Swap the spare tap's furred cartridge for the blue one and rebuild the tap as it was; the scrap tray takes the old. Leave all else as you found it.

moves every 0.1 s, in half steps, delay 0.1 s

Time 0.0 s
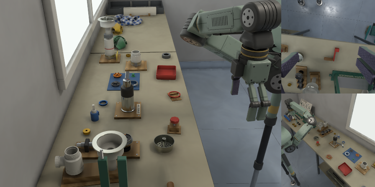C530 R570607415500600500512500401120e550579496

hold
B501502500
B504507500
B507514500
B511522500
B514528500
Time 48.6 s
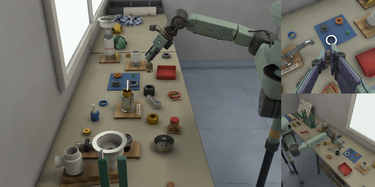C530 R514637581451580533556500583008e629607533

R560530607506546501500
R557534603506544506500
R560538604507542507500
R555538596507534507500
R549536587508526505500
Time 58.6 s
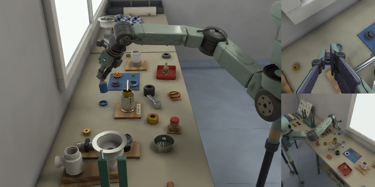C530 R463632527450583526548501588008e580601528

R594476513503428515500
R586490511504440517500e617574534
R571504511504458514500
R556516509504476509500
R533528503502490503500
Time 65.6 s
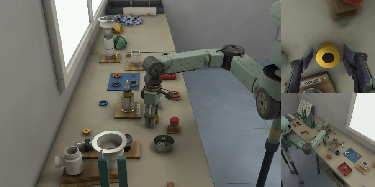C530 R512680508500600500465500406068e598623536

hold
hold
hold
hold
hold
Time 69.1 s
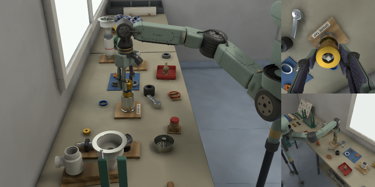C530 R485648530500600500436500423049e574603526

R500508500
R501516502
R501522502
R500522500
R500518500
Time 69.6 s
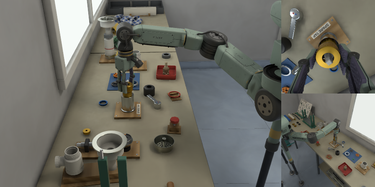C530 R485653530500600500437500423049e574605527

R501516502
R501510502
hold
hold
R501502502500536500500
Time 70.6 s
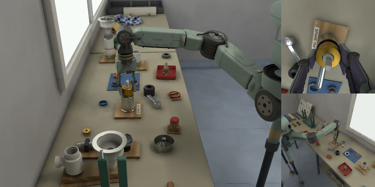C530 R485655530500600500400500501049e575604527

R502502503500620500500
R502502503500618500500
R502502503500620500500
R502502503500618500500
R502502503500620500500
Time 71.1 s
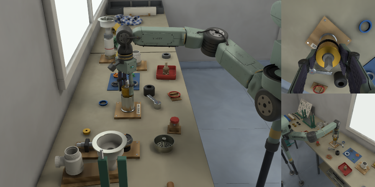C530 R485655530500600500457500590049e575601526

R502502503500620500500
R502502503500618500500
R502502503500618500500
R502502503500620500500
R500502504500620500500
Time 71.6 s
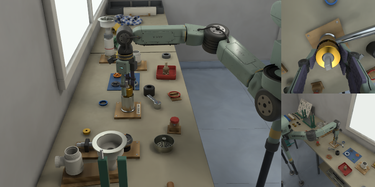C530 R485655530500600500562500579049e575596525

R500502504500620500500
R500502504500620500500
R502502503500620500500e499496498
R502502503500620500500
R502502503500618500500e502494499
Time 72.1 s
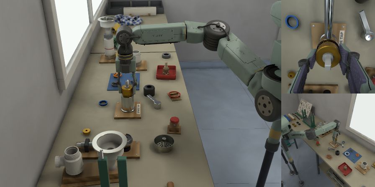C530 R485655530500600500598500478049e575593523

R502502503500614500500e500508504
R502502503500604500500
R502502503500580500510
R502502503500514500508
R498500501500448500500
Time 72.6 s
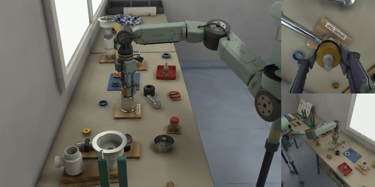C530 R485655530500600500556500417053e575593523

R499500498500408500500
R500500500500390500500
R500500500500384500500
R500500500500384500500
R500500500500384500500
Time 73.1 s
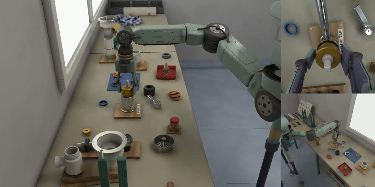C530 R485655530500600500600500506057e575598525

R500500500500382500500
R500500500500382500500
R500500500500380500500
R500502500500382500500
R500500500500382500500
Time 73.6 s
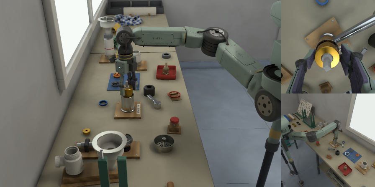C530 R485655530500600500537500593057e575602526

R500500500500384500500
R500500500500382500500
R500500500500382500500
R500500500500382500500
R500500500500384500500
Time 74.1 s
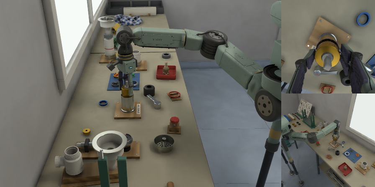C530 R485655530500600500434500575057e575605527

R499500498500384500500
R500500500500382500500
R500500500500382500500
R500500500500384500500
R500502500500384500500
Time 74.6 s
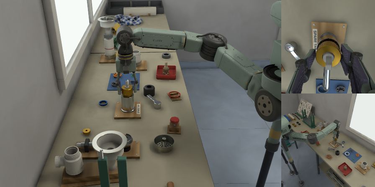C530 R485655530500600500403500474057e574608527

R500502500500396500500
R500500500500422500486
R500498500500486500500
R500500500500552500500
R500500500500590500500
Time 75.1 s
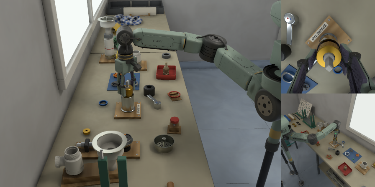C530 R485655530500600500419500442049e574608527

R501502502500610500500
R501502502502618499500
R501502502502620499500
R501502502500616500500
R499502503500620500500
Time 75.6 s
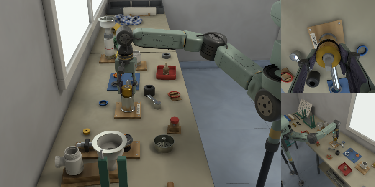C530 R485655530500600500410500544049e575606527

R499502503500620500500
R499502503500618500500e500498500
R499502503500618500500
R499502503500618500500
R500502504500618500500
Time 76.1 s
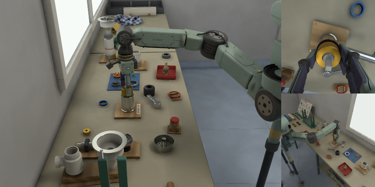C530 R485655530500600500501500600049e575604527

R500502504500616500500
R500502504500618500500
R500502504500618500500
R500500504500616500500
R500500504500620500500
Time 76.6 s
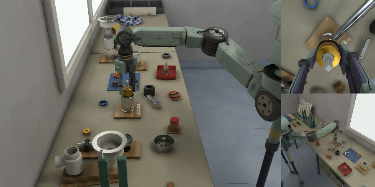C530 R485655530500600500590500544049e575600526

R502500503500620500500
R502500503500618500500
R502502503500618500500
R502502503500616500500
R502502503502604499500
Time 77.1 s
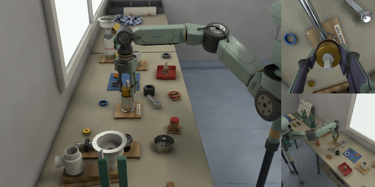C530 R485656530500600499579500439049e575595524

R502500503502584499500
R502500503502548499500
hold
hold
hold
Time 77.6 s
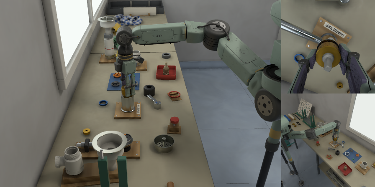C530 R485656530500600500549500413049e575593523

R502500503500466500510
R502500503500428500508
R501500502502402499500
R499500498502388499500
R499502498500384500500
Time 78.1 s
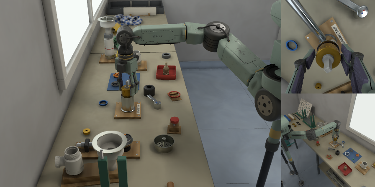C530 R485656530500600500593500462059e575596524

R500500500500382500500
R501500502500384500500
R500500500500382500500
R500502500500382500500
R500502500500380500500
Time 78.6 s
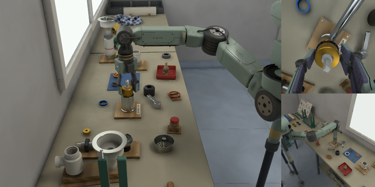C530 R485656530500600500574500567057e575601526

R500500500500382500500
R500498500500384500500
R500500500500386500500
R500500500500382500500
R500500500500382500500
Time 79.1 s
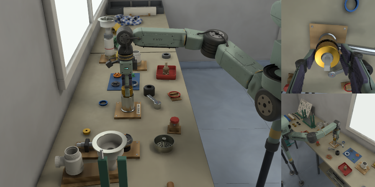C530 R485656530500600500473500596057e575604527

R500502500500382500500
R500500500500384500500
R500500500500384500500
R500500500502384499500
R500500500500380500500
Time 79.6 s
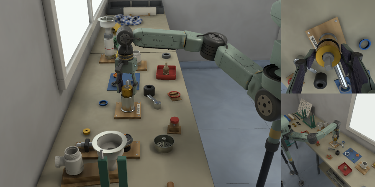C530 R485656530500600500402500518057e575607527

R499500498500384500500
R500500500500384500500
R500500500500396500500
R500500500500424500487
R500500500500484500500
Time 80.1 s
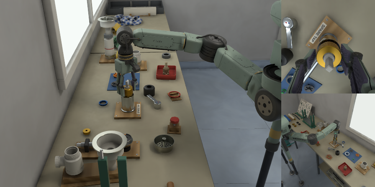C530 R485656530500600500429500429056e574609528

R500500500500550500500
R500500500500592500500
R501500502502612499500
R501500502502616499500
R499500503500618500494
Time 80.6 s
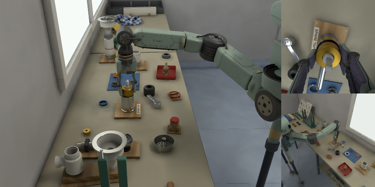C530 R485656530500600500400500501049e575607527

R499500503500620500500
R499500503500616500500e500500500
R499500503500618500500
R500500504500618500500
R500500504500620500500
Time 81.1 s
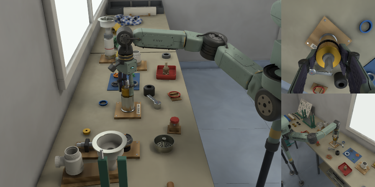C530 R485656530500600500458500591049e575605527

R500500504500616500500
R500500504500620500500
R500500504499618498500
R500500504499618498500
R500500504500618500500
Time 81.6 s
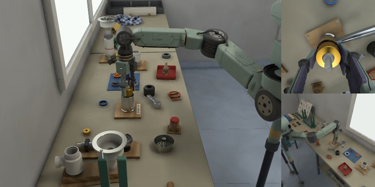C530 R485656530500600500562500579049e575602526

R502500503500620500500
R502500503500620500500
R502500503502618499500
R502500503502616499500
R502500503502620499500
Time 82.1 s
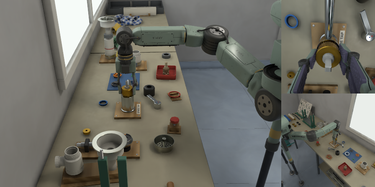C530 R485656530500600499598500478049e575598525

R502500503500616500500
R502500503500604500500
R502500503502582499500
R502500503502548499500
hold
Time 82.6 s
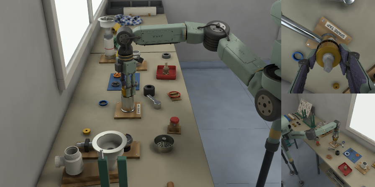C530 R485656530500600500550500414049e575594524

hold
hold
R500500500500500500500
hold
hold
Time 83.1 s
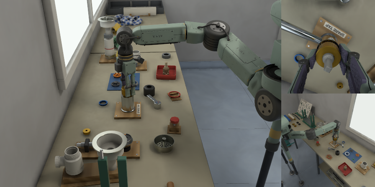C530 R485656530500600500549500413049e575594524

hold
R501500502500464500510
R502500503500428500508
R502500503502404499500
R501502502502390499500
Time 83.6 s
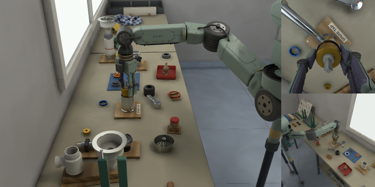C530 R485656531500600500583500444057e575596525

R499500498500384500500
R500500500500380500500
R500500500500384500500
R500500500500384500500
R500500500500384500500
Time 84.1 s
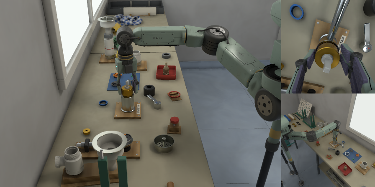C530 R485656530500600500587500548057e575600526

R500502500500382500500
R500500500500384500500
R500500500500384500500
R500500500500384500500
R499500498500380500500
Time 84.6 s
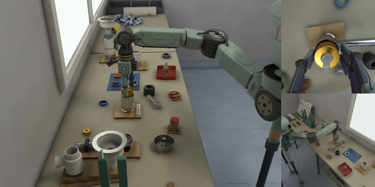C530 R485656530500600500494500600057e575604527

R500500500500384500500
R500500500500384500500
R500500500500382500500
R500500500500380500500
R500500500500382500500
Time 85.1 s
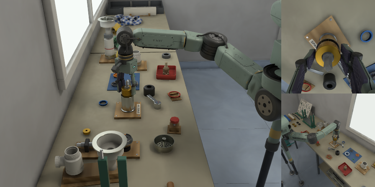C530 R485656530500600500408500539057e575607527

R500500500500384500500
R500502500500384500500
R500500500500386500500
R500500500501398502500
R500500500501420502486
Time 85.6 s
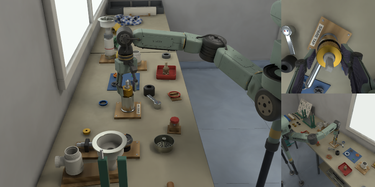C530 R485656530500600500421500438057e575609528

R500500500500486500500
R500500500499552498500
R500500500502594499500
R501502502502612499500
R501502502500616500500
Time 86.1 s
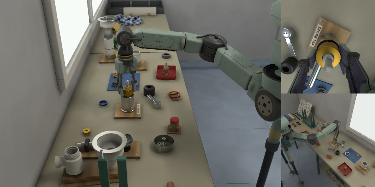C530 R485656530500600500402500479049e574608527

R502502503500620500493
R502502503500618500504
R499502503500620500500
R499502503500620500500
R500502504500620500500
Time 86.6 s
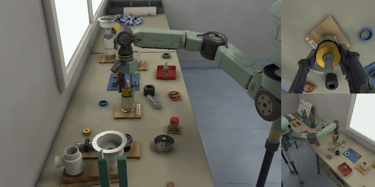C530 R485656530500600500438500578049e575605527

R500502504500620500500e500498500
R500502504500618500500
R500502504500618500500
R500502504500620500500
R500502504500618500500
